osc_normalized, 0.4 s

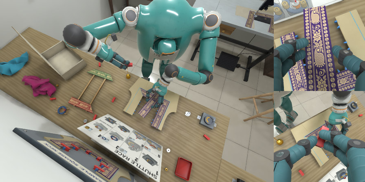R 382 -225 376, -13 66 -74, 81 50 31, 5, tips 0 -12 146, 12 7 146, -12 13 147. L 487 -74 128, 51 -37 -78, -70 -70 -14, 41, tips 0 30 146, 12 -26 146, -12 -30 147. Base. Camera 742 -144 858, -41 -3 -91, -7 100 0

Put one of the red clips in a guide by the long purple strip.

[0.000, 0.000, 0.000, 0.000, 0.000, 0.000, 1.00, 0.000, 0.000, 0.000, 0.000, 0.000, 0.000, 0.000, 0.000, 0.000, -0.140, -0.493, -0.161, 0.013, 0.014, 0.239, 0.58, 0.000, 0.000, 0.000, 0.000, 0.000, 0.000, 0.000, 0.000, 0.000, 0.000, 0.000, 0.000]
